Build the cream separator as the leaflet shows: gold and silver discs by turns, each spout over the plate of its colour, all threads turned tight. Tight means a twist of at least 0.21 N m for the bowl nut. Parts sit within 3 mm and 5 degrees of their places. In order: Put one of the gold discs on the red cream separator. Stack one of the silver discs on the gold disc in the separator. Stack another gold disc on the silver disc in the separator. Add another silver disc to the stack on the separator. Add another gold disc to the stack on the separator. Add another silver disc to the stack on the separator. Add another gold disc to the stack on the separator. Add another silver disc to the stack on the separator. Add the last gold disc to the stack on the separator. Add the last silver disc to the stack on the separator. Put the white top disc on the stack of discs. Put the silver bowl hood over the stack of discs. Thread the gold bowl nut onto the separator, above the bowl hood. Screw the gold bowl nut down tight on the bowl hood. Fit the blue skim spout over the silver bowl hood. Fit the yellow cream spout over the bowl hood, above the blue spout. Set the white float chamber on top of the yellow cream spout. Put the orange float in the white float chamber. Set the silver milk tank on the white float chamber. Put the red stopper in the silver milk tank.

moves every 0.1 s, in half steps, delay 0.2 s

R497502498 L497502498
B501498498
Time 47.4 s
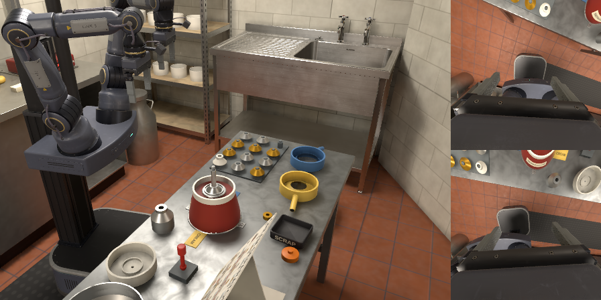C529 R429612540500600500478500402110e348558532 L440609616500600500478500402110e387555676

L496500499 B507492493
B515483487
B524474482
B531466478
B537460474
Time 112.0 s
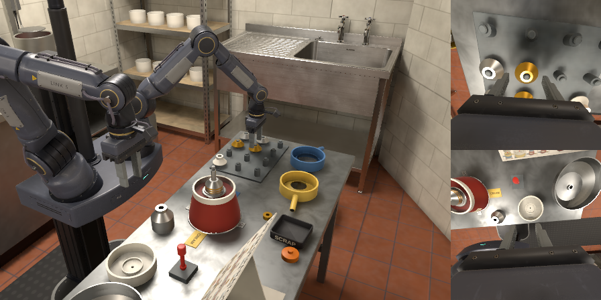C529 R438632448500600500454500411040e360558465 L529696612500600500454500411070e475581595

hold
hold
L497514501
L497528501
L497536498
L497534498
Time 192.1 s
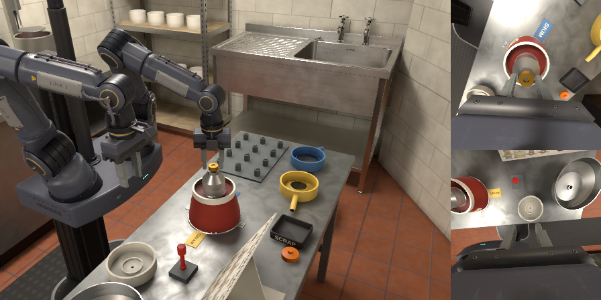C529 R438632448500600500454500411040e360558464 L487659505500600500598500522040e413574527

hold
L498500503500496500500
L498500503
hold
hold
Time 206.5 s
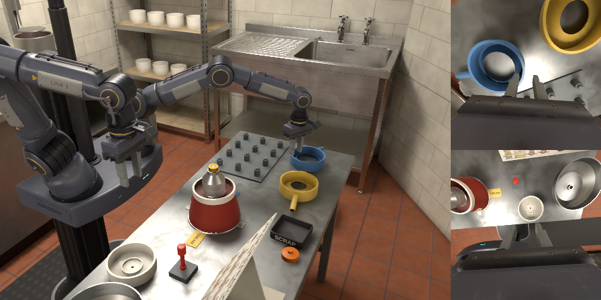C529 R438632449500600500454500411040e359558465 L566689579500600500416500446028e490603578

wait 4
L494498498
hold
L494500501
hold
L496502502
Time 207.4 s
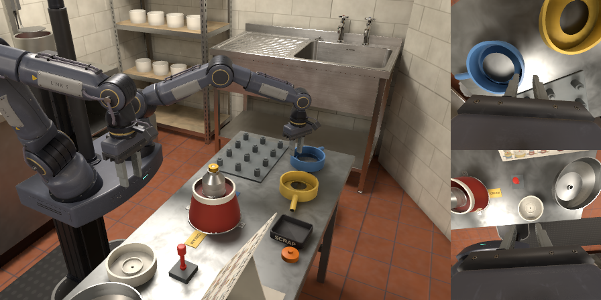C529 R438632449500600500454500411040e359558465 L566689578500600500416500446028e490603578

L499508504
L500518507
L498534506
L497544501
L496542499
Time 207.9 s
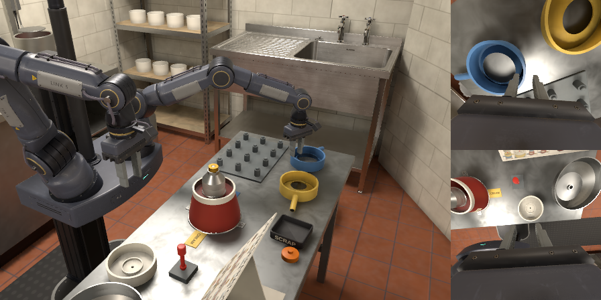C529 R438632449500600500454500411040e359558465 L567691579500600500416500446028e491605578

L494532501
L494514501
L494504501
hold
L494500501500500500472
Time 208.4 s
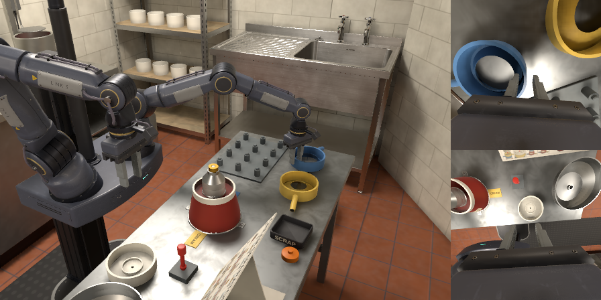C529 R438632449500600500454500411040e359558465 L567700580500600500416500446028e493609578

hold
hold
hold
hold
hold
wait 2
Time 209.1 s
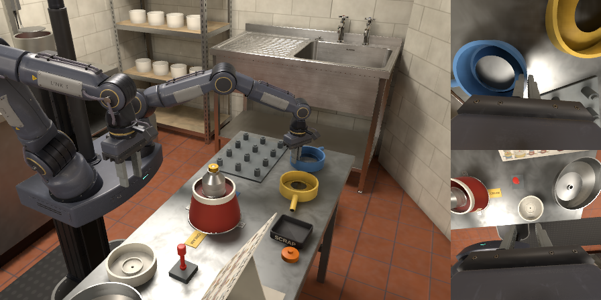C529 R438632449500600500454500411040e359558465 L567700580500600500416500446006e493610578

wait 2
L494482498
L487460494
L469436474
L448422455
L432420437503498499500e456430454
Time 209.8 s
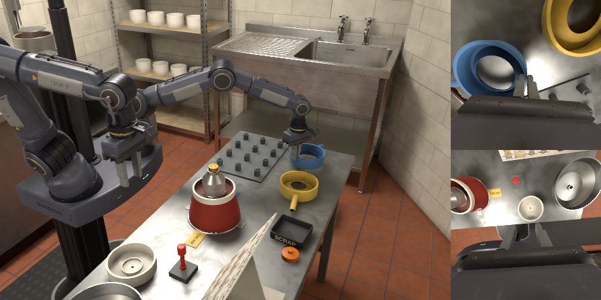C529 R438632449500600500454500411040e359558465 L566695578500600500416500446006e491606578

L421424427502496501500e449432451
L416432424500494500500
L413434425500494500500
L411438421500492500500
L413442422502492501500
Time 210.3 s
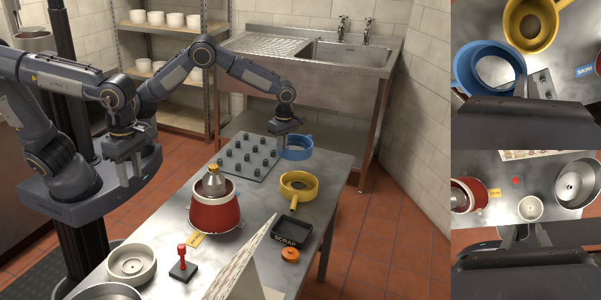C529 R438632448500600500454500411040e359558465 L545673558501600500418501443006e472579569

L414446420502492501500
L411448418499492502500
L410450420499492502500e449476468
L410452420500492500500
L409454417500492500500
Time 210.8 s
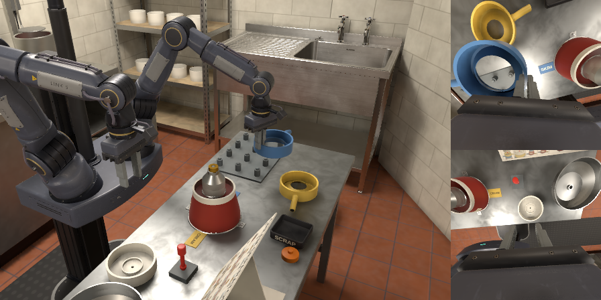C529 R438632448500600500454500411040e360558465 L522659537500600500423500437006e453565564

L409456417500492500500
L410462420500492500500
L407466416500492500500
L407472416500494500500
L407478416500494500500e469506450
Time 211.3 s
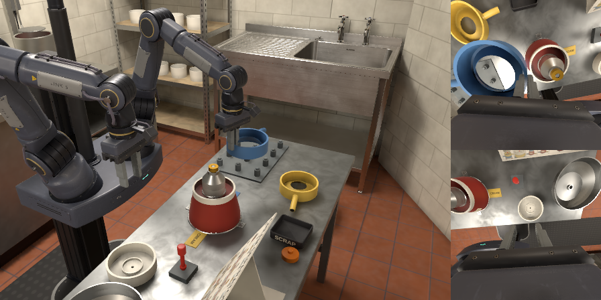C529 R438632448500600500454500411040e360558465 L501648517501600500427500431006e441560562

L408494418e470510444
L415512426
L439538447
L469558474
L489572495
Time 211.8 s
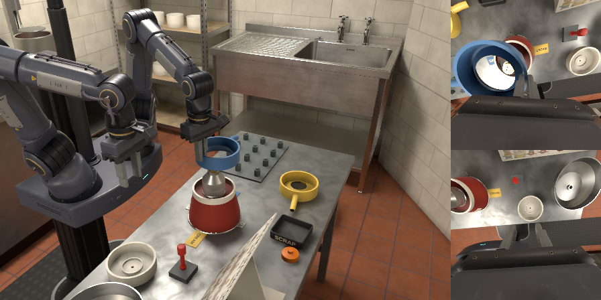C529 R438632448500600500454500411040e360558465 L477647495501600500430501429006e429559554

L498572503
L499562504
L498548503
L498526503
L498510503500500500500
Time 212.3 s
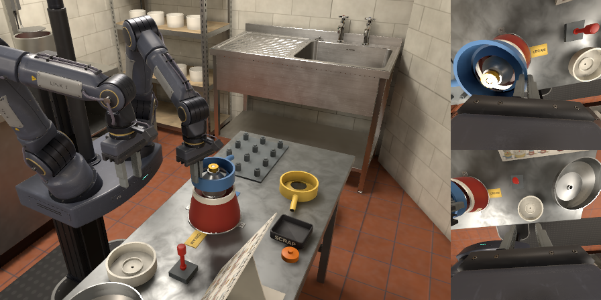C529 R438632448500600500454500411040e360558464 L475665493500600500430500429006e431563545

hold
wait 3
L501498503
L501500506
hold
hold
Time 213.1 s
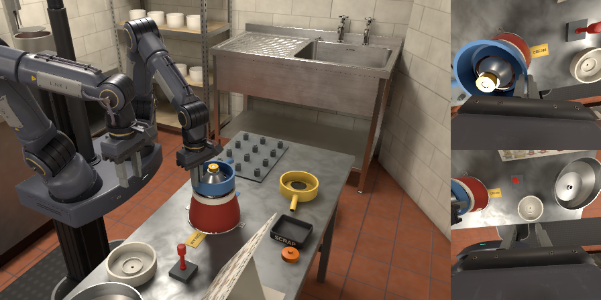C529 R438632448500600500454500411040e360558464 L475666493500600500430500429006e431564545

hold
L499508502
L501514503
L501516503500498500500
L498516503
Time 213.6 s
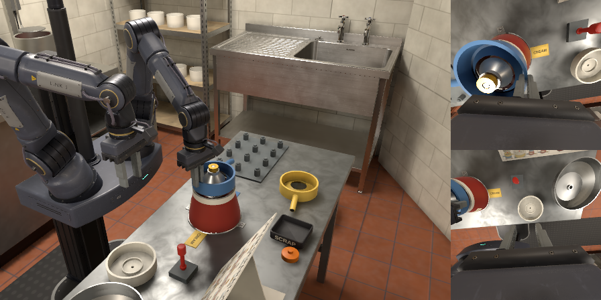C529 R438632448500600500454500411040e360558464 L476667493500600500430500429006e431564545

L498514503
L498510503
hold
hold
hold
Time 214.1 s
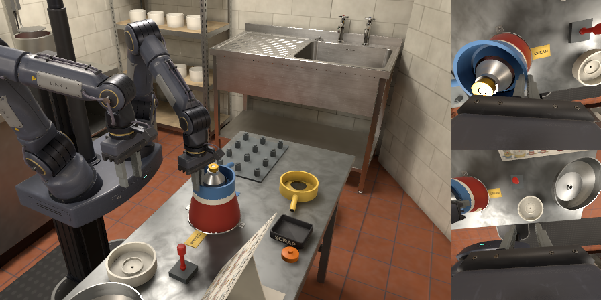C529 R438632448500600500454500411040e360558464 L476670493500600500430500428006e432565543

L499500502498500499516
hold
hold
hold
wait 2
L498492503
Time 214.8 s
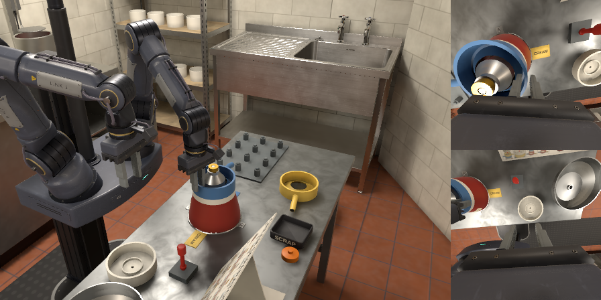C529 R438632448500600500454500411040e360558464 L476670493500600499430500428022e432565543

L498474503
L504448505e499498504
L512422511
L536420522500502500500
L566442538502504501500
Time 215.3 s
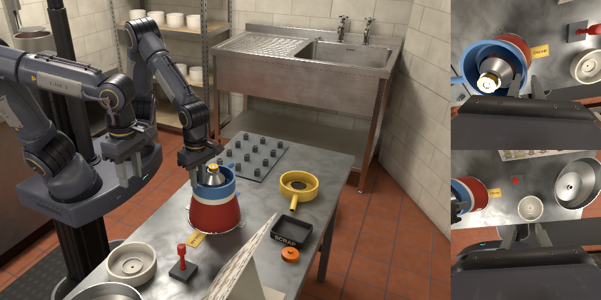C529 R438632448500600500454500411040e360558464 L477662493500600499430500428022e430562548

L593472551502506501506
L603502558500508500500
L607522560500510500500
L603534558501512498500
L604544556501512498500
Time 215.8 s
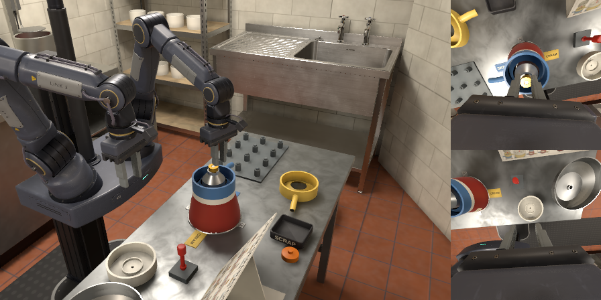C529 R438632448500600500454501411040e360558464 L495652503500600500427500432022e439562553

L601550554498512499500
L598556554498512499500
L597560553500512500500e586572483
L592564550501510498500
L592570550499508497500
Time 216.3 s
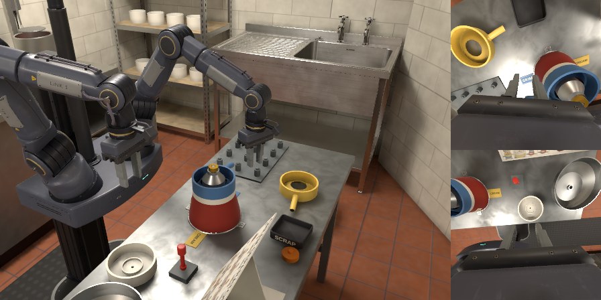C529 R438632448500600500454500411040e359558465 L523664517500600500420500440028e458572553

L582574546498506499500
L570574540
L547568527
L520554513
L502534504
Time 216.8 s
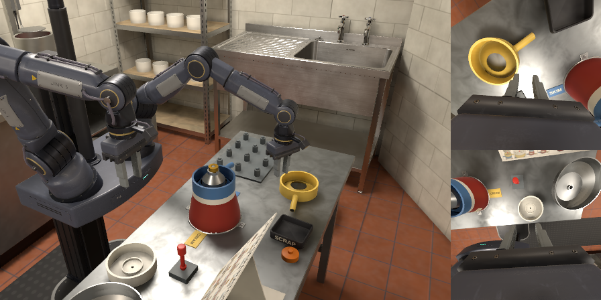C529 R438632448500600500454500411040e359558465 L547682529499600500416499446028e477590553

L497514501
hold
hold
hold
hold
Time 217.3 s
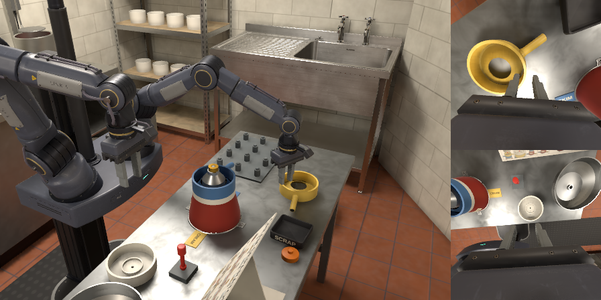C529 R438632448500600500454500411040e359558465 L550690531500600500416500446028e480596553

hold
L494500501
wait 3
L496512502
L496526502
L498542503
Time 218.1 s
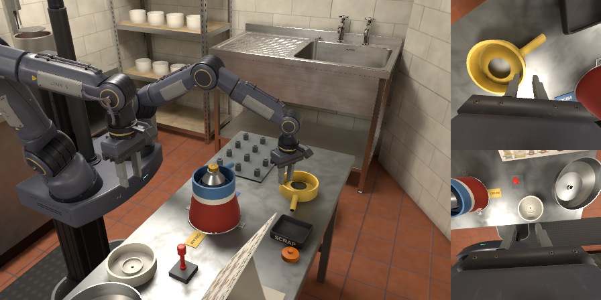C529 R438632448500600500454500411040e359558465 L550691531500600500416500446028e480596553

L499548504
L499542504
L497532505
L496516502
hold
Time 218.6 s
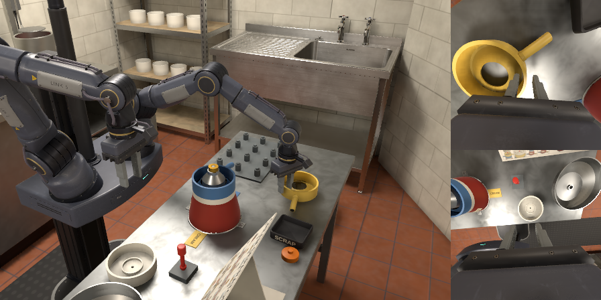C529 R438632448500600500454500411040e359558465 L550701531500600500416500446028e483601553

L496500502
L496500502501502498472
hold
L497500501500500500500
hold
hold
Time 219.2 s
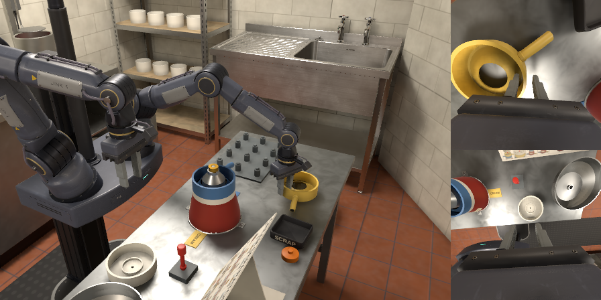C529 R438632448500600500454500411040e359558465 L550702531500600500416500446021e483602552

L496502502
hold
hold
L494480501
L487456498
L465424488
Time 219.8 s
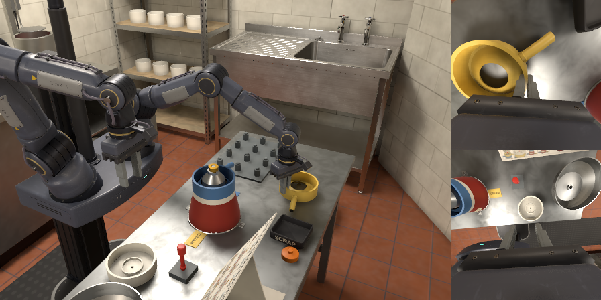C529 R438632448500600500454500411040e359558465 L550702531500600500416500446005e483602552

L440404479500502500500
L419400470500504500500e442432485
L408404464500506500500
L403412461500508500500
L399414461502508501500
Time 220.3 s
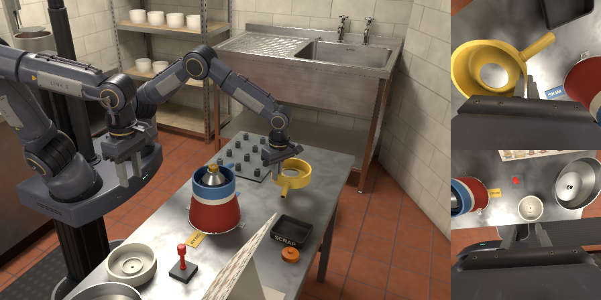C529 R438632448500600500454500411040e359558465 L539682526500600500415500447005e472585553

L393420459502510501500
L394426457500510500500
L390426455500510500500
L388430455502508501500
L384440453500508500500
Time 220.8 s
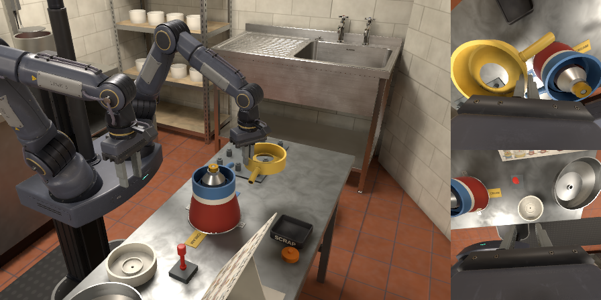C529 R438632448500600500454500411040e360558464 L510658514501600500411500455005e447564557

L382448454500508500500
L383466455e455490489
L397490459500504500500
L427528472
L458556486
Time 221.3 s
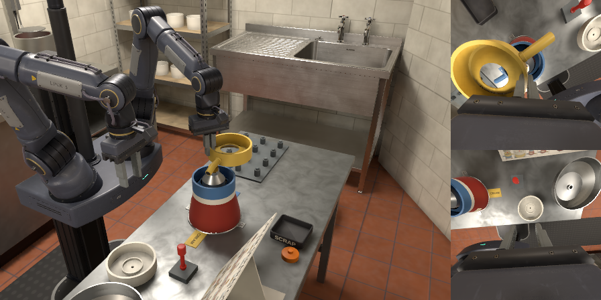C529 R438632448500600500454500411040e360558464 L482645503501600500408501460005e433558561

L483562496
L494550501
L499530504
hold
hold
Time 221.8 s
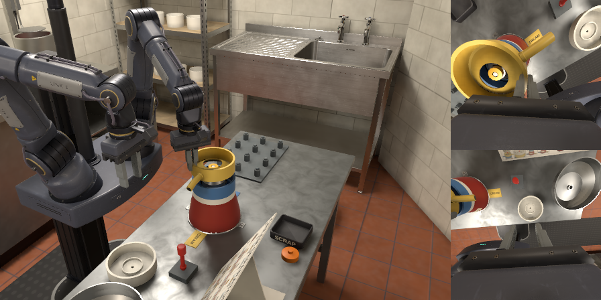C529 R438632448500600500454500411040e360558464 L472656498500600500408500461005e430559556

hold
L499500502
hold
L498508503
L498516503
L498518503
L498514503
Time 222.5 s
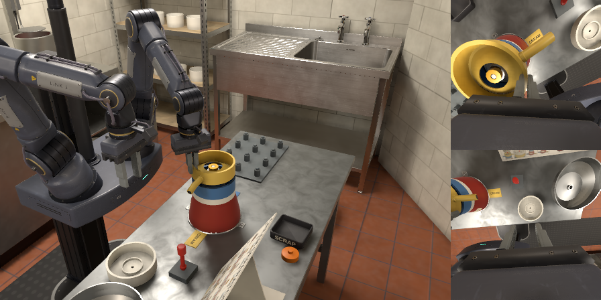C529 R438632448500600500454500411040e360558464 L472659498501600500408500461005e431559555

L498512503500498500500
L499510502
L499506502500500500500
hold
hold
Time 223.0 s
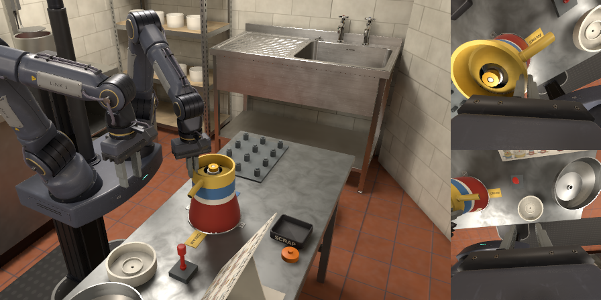C529 R438632448500600500454500411040e360558464 L472662498500600500408500461005e432560554

L498502503500500500517
hold
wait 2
L499500502
hold
hold
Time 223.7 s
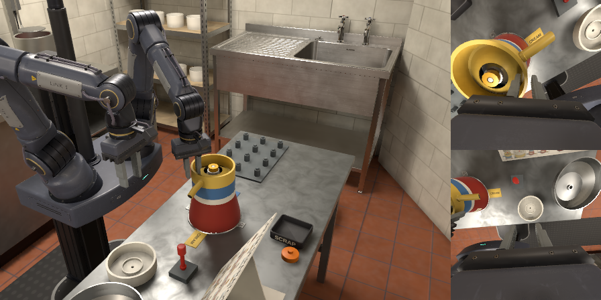C529 R438632448500600500454500411040e360558464 L472662498500600500408500461022e432560554

hold
hold
hold
L499502504
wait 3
R499518504500500500488 L498482503
R502542508 L499460504
R504574515498508499500 L502440511
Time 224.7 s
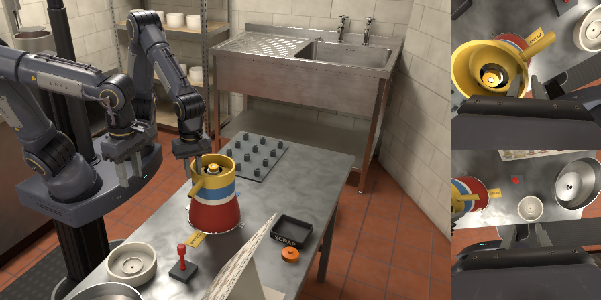C529 R438632448500600500454500411040e360558464 L472662499500600500408500461022e432560554

R505600521498518499500 L508432527
R506616523500526500500 L521432558500492500500e501488542
R507622522500532500500 L534440588500484500518
R507622522498534499500 L543454608500476500500
R507620522498534499500 L545464615500468500500
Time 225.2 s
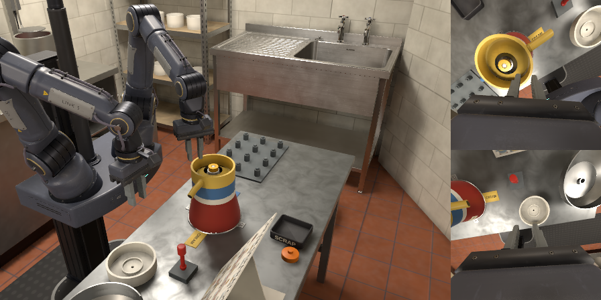C529 R440656452500600500441500419028e371560459 L476645507500600500410500457022e430555569

R505618521500526500500 L544472617502462501500
R503612517500518500500 L546476618503458499500
R502586511 L546480618501456498500
R501556506 L545482620500458500500
R498524503499500497500 L544484617500462500500
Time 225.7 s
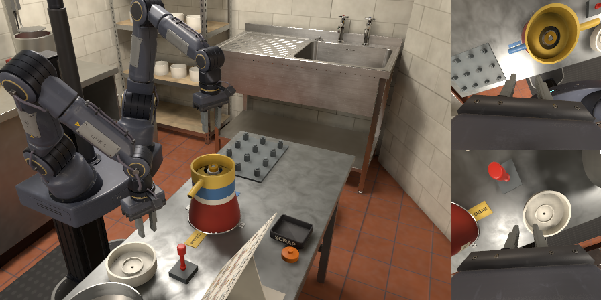C529 R442687457499600500424499435028e392568453 L488637537500600500428500431040e429554591

R497508501 L543486616501466498500
L543488616501474498500
L539490606502484501500
L530494581502492501500
L519496551e519496462
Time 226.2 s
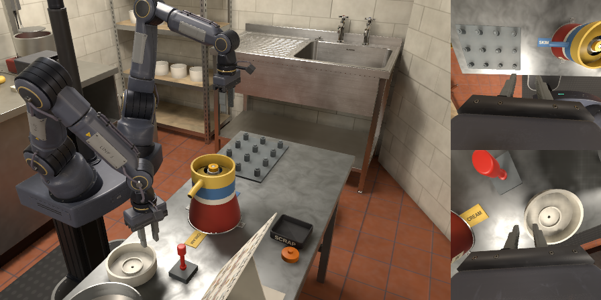C529 R442692457500600500424500435028e395569453 L501633568500600499452499412040e429556602

L505498525e516496462
L497498508501500498500e515498464
hold
hold
hold
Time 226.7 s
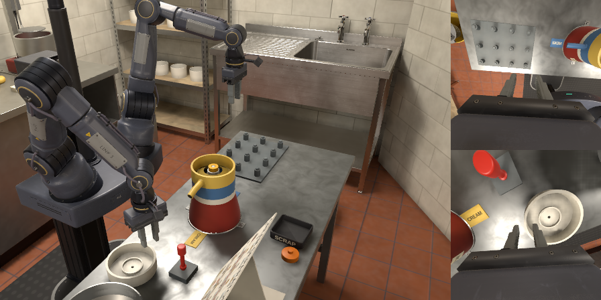C529 R442692457500600500424500435028e394569453 L505632578500600500454500411040e429556601

hold
L494500498
L492500497
hold
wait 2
R497512501
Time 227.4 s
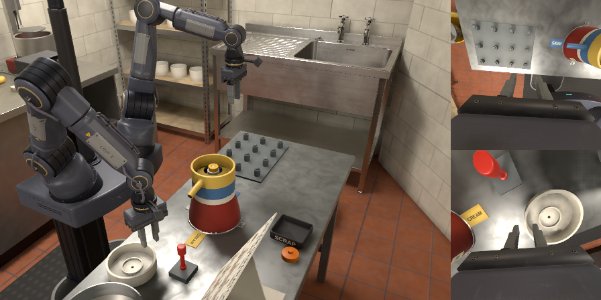C529 R442692457500600500424500435028e394569453 L505632577500600500454500411040e429556601

R497526501
R499540502
R499548502
R497544501
R497534501
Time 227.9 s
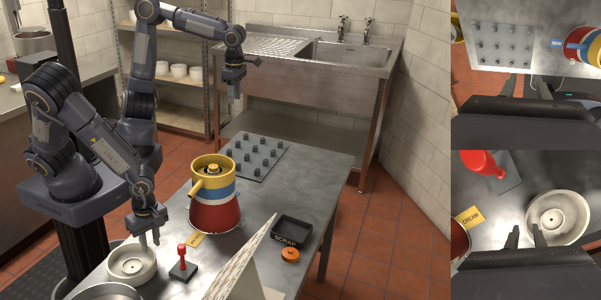C529 R442698457500600500424500435028e398571452 L505632577500600500454500411040e429556601

R497518501500500500500
hold
hold
R499500502500500500472
hold
R497502501
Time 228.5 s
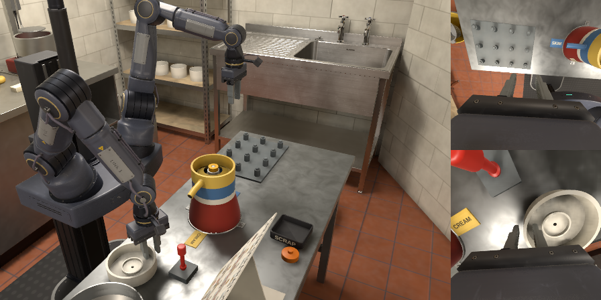C529 R442704457500600500424500435028e404575452 L505632577500600500454500411040e429556601

hold
hold
hold
hold
hold
hold
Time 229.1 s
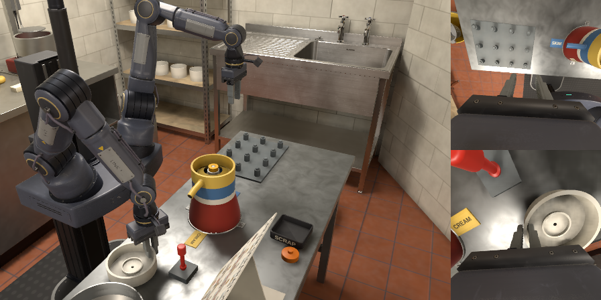C529 R442704457500600500424500435006e404575452 L505632577500600500454500411040e429556601

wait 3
R499482502
R498458503e472490491
R500422507500498500500
R505396513500492500500
R515380525500480500500
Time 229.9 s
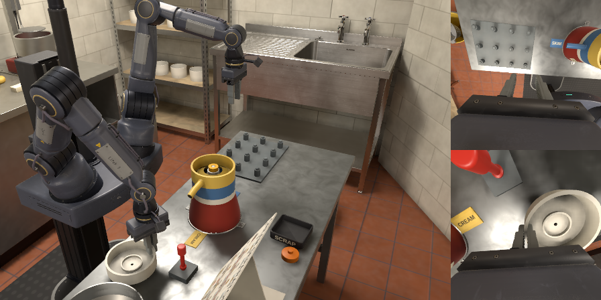C529 R442699457500600500424500435005e401573452 L505632577500600500454500411040e429556601

R521378536500470500500
R530386549500460500500
R536396561500454500500
R546408572500450500500
R552418581500448500500
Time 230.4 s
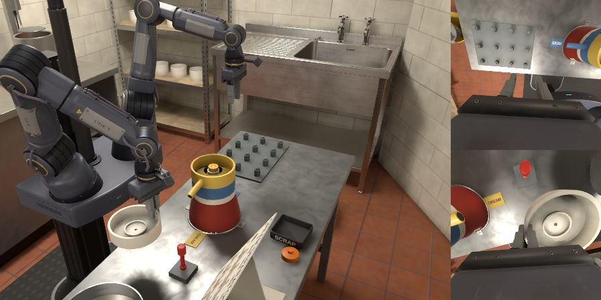C529 R448667466500600500443500418005e382562459 L505632577500600500454500411040e429556601

R557430591500446500500
R559438598500446500500
R563454600500450500500
R565464604500454500500
R568478606500460500500e609538532
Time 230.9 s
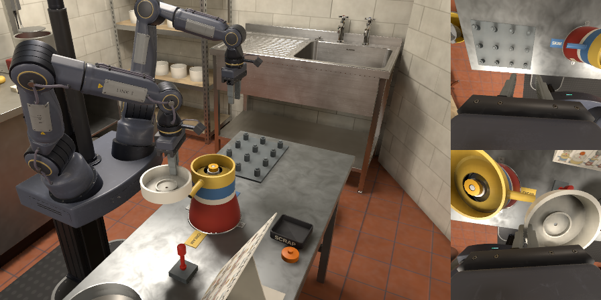C529 R463646489500600500487500401005e393563464 L505632577500600500454500411040e429556601

R566490605500466500500
R560510596501478498500
R551524585501490498500
R530534552 L493498500
R511534519
